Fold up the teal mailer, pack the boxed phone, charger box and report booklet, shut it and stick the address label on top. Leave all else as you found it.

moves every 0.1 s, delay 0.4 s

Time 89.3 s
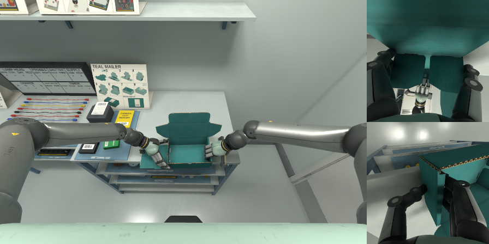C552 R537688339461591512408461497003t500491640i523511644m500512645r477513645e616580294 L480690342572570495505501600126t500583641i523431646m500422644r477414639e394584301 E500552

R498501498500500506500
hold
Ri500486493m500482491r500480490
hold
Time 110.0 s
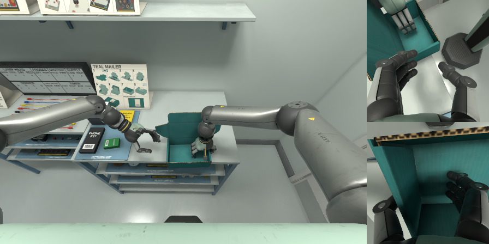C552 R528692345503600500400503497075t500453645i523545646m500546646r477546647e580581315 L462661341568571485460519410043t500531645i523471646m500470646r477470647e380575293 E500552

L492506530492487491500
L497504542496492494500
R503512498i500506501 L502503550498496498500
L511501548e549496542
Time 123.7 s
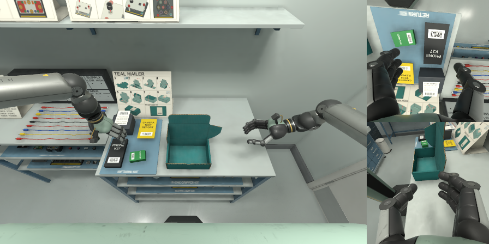C552 R577645343412547501501500600043t500468645i523530646m500530646r477530647e636577272 L414652344500600500400500501109t500565645i523437647m500438647r477437647e378544289 E500552

hold
hold
hold
hold
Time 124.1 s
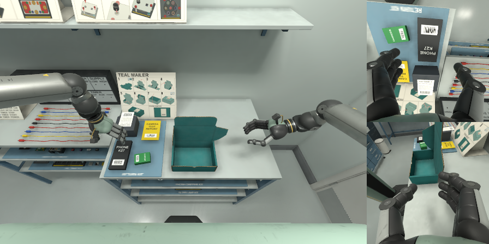C552 R578645343412547501501500600043t500468645i523530646m500530646r477530647e634577272 L415652344500600500400500501109t500565645i523437647m500438647r477437647e376544290 E500552

hold
hold
hold
hold
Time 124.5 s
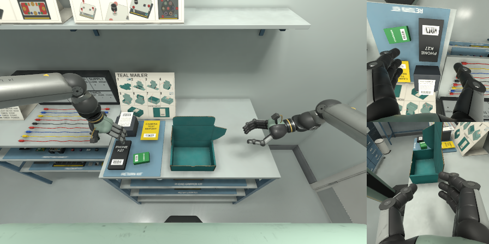C552 R577645344412547501501500600043t500468645i523530646m500530646r477530647e633577273 L414652344500600500400500501109t500565645i523437647m500438647r477437647e375544291 E500552

R499502499e498504503 L500503499e502504502
R498509499e498511503 L499510499e502510502
R499517499e498518503 L499517499e502518502
R499523499e497523504 L499523499e502523502
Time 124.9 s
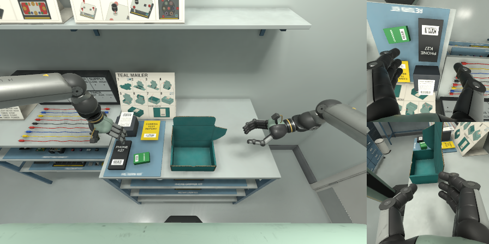C552 R577645344412547501501500600043t500468645i523530646m500530646r477530647e633577273 L414652344500600500400500501109t500565645i523437647m500438647r477437647e375544291 E500552

R499524499e497523504 L500525499e502524503
R500522499e498521504 L500522499e502522503
R500520499e498521503 L500520499e502521502
R499519498e498522502 L499519498e501521502
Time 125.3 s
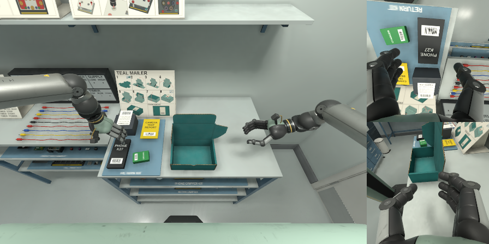C552 R577646344412547501501500600043t500468645i523530646m500530646r477530647e633576273 L414652344500600500400500501109t500565645i523437647m500438647r477437647e375543291 E500552

R499517498e499520502 L499517498e501519501
R499510499e501516501 L499511499e501516501
R500503499 L500504499
hold
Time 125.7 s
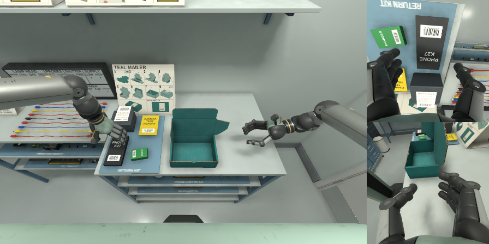C552 R577647344412547501501500600043t500468645i523530646m500530646r477530647e633576273 L414653344500600500400500501109t500565645i523437647m500438647r477437647e375544291 E500552

hold
hold
hold
L498514500
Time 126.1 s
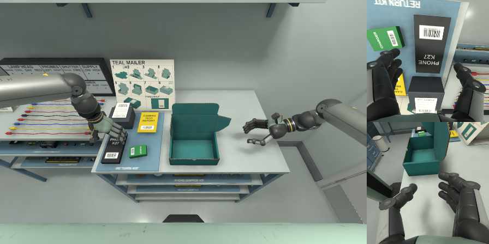C552 R577645344412547501501500600043t500468645i523530646m500530646r477530647e633577273 L414651344500600500400500501109t500565645i523437647m500438647r477437647e375544291 E500552

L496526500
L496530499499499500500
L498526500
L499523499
